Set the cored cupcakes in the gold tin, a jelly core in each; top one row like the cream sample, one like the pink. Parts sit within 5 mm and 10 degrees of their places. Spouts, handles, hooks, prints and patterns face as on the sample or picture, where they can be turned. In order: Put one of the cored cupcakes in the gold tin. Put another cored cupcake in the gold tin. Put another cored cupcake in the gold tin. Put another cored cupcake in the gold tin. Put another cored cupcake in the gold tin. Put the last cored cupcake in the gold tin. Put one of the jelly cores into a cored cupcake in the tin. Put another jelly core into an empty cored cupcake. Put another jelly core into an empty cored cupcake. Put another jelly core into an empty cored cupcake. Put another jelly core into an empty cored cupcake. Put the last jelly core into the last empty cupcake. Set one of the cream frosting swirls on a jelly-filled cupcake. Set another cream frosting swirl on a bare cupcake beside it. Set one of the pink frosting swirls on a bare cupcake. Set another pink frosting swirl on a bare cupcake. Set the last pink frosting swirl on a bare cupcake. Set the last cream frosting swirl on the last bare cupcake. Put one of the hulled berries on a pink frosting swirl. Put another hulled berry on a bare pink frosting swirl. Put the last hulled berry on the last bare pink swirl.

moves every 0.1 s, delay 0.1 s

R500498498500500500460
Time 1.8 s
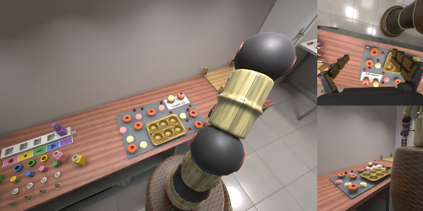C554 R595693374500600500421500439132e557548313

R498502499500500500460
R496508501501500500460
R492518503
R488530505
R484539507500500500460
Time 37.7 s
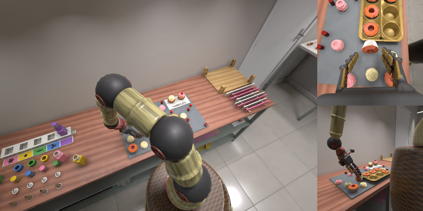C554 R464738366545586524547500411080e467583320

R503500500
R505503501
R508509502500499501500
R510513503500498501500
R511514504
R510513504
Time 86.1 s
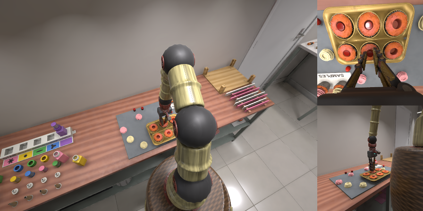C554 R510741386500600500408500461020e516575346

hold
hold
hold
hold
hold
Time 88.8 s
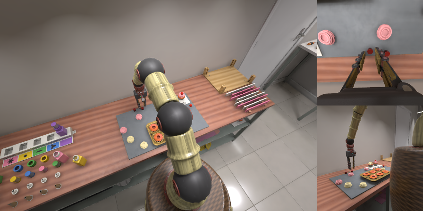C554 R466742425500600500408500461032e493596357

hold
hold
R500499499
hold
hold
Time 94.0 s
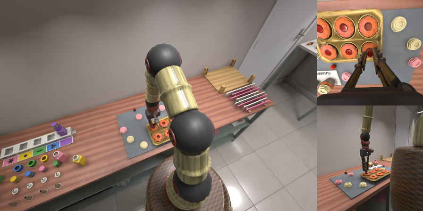C554 R491735377500600500408500461021e504569338

R502509499
R501512499
R500510500
R500507499
R501503499501500500511
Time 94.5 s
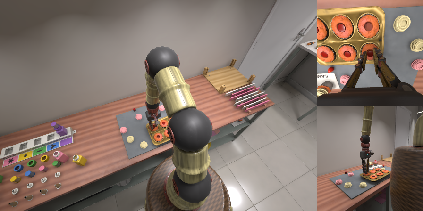C554 R491740377500600500408500461021e504573341

R501501498
hold
hold
hold
hold
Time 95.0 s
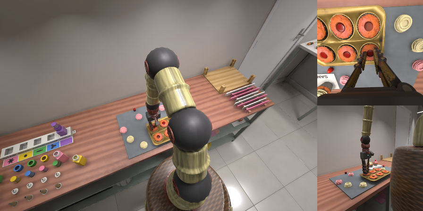C554 R491741378500600500408500461026e503574342

hold
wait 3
R499494500
R497490502
R491490509
R484493517
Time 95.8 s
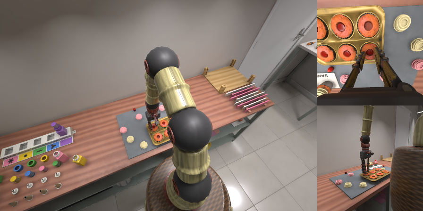C554 R490740378500600500408500461032e503573341

R475497526
R469499532
R467498535
R467498535
R467498534
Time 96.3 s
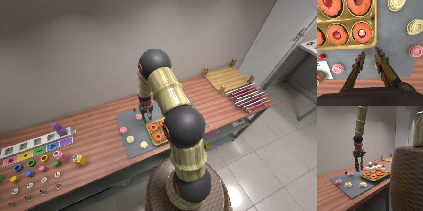C554 R477738392501600500408500461032e497578344

R467498534
R467498534
R468498535
R469500533
R472502529
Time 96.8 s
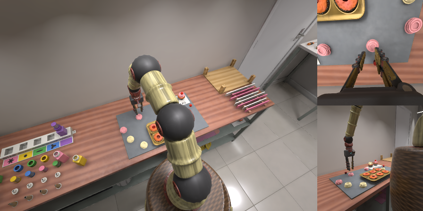C554 R459738412501600500408501461032e488588350

R480506521
R488507513
R495505505
hold
hold
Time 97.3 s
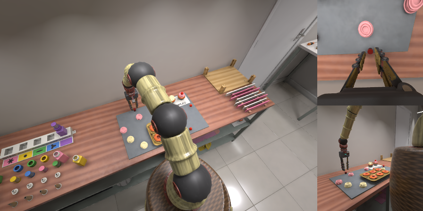C554 R450742422501600500408501461032e484598354

hold
hold
hold
R501499500
hold
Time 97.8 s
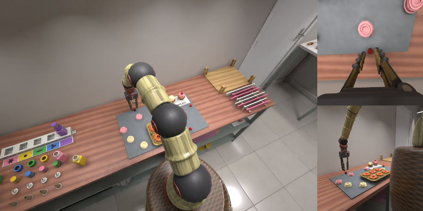C554 R450742422500600500408500461032e484598354

hold
hold
R500503498
R499509498
R500512498
R500510499
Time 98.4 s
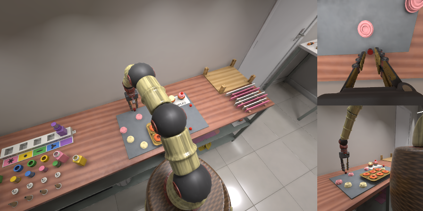C554 R450744422500600500408500461032e484600355

R501506499
R501503499
hold
R500499499
R500498499500500500488
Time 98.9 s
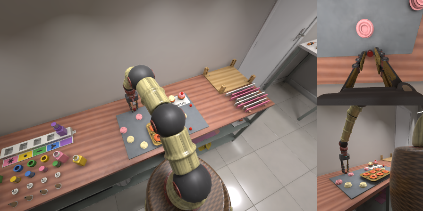C554 R450748422500600500408500461032e483603356

hold
Re495503508
hold
hold
hold
hold
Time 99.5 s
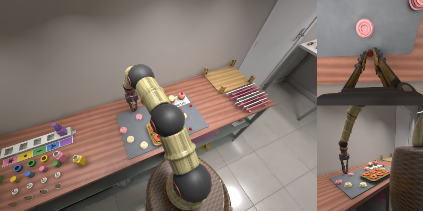C554 R449748422500600500408500461021e483602356

hold
hold
R502492497
R504484494
R511473485
R519466475
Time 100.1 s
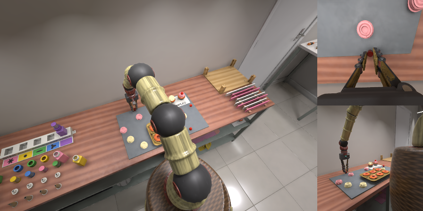C554 R450745421500600500408500461020e484599355

R527470466
R531480460
R533491457
R534496457
R534499456
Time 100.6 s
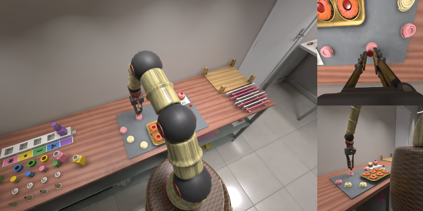C554 R464733404500600501408500461020e491580346

R534499456
R534499456
R535499456
R534498456
R534498456
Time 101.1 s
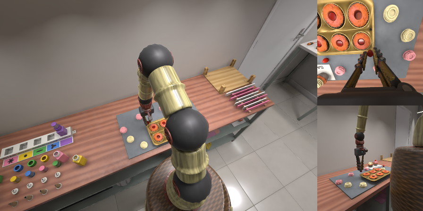C554 R482734380500600501408500461020e499570338

R533499458
R530500460
R523502470
R514504481
R506503491
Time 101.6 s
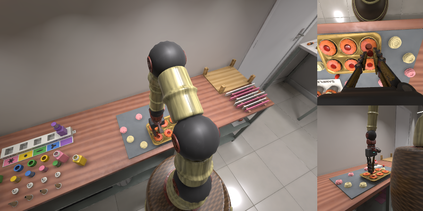C554 R498734360500600501408500461020e507564333

R502500497
hold
hold
R501504499
R501509499
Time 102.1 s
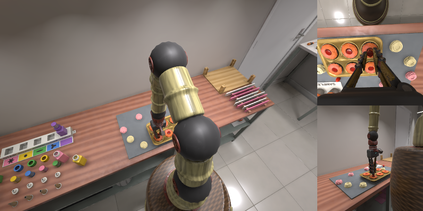C554 R499735358500600500408500461020e508565333

R501511500
R500510500
R500507499
R500503499500500500512
hold
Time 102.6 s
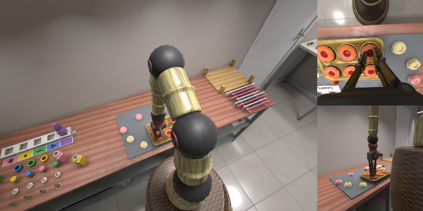C554 R500741358500600500408500461020e506570337

R501499499
hold
hold
R500499499
hold
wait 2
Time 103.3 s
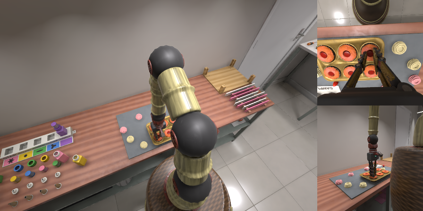C554 R500742358500600500408500461021e506570337

hold
hold
hold
R499494499
R496490499500500500530
R486490499
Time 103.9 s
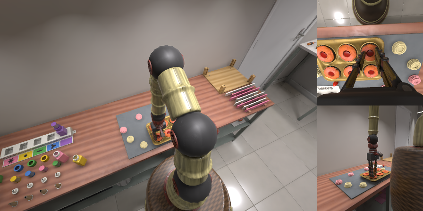C554 R499741358500600500408500461032e506570337

R475494498
R463497497
R454499498
R450499498
R450498497
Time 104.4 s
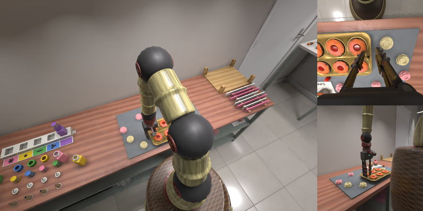C554 R484739358501600500408501461041e496569333

R450498497
R451498497
R454501497
R458503498
R469507498
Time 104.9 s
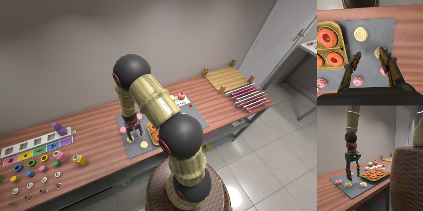C554 R457739357501600500408501461062e480572327

R481508500
R493505500
R500501500
hold
hold
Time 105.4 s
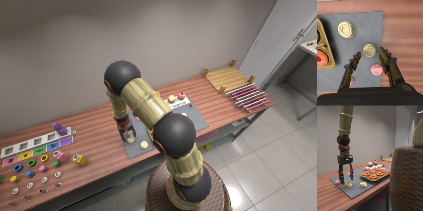C554 R448742356501600500408501461062e475576327

hold
hold
hold
hold
R502498501
hold
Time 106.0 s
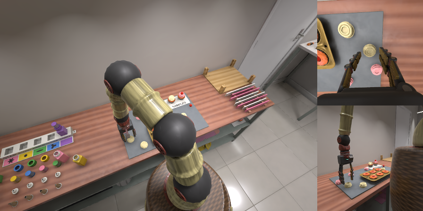C554 R448742356500600500408500461062e474576327

hold
hold
R501506499
R501514499
R502517499
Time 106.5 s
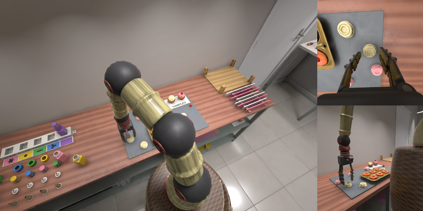C554 R448744356500600500408500461062e474577328

R502514500
R502509500
R502506499
hold
hold
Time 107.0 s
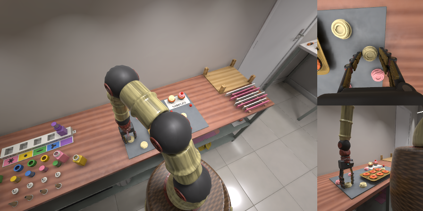C554 R448751356501600500408500461062e472583330

R501498500501500501489
hold
R501498499500500500500
R501498500
hold
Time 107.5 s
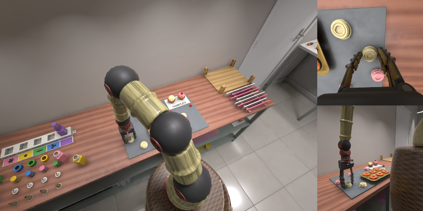C554 R448751356500600500408500461054e472583330

R502499500
hold
hold
R503493499500501500500
R506486499500502500500
R515476501500505500500
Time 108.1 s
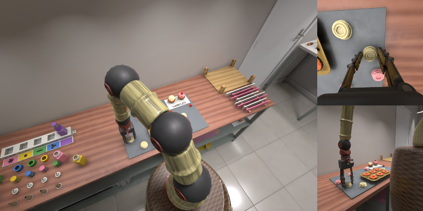C554 R449749356500600500407500462052e472582330

R527470501500508500500
R538473501500512500500
R546482501500515500500
R550491502500516500500
R551497502500516500500
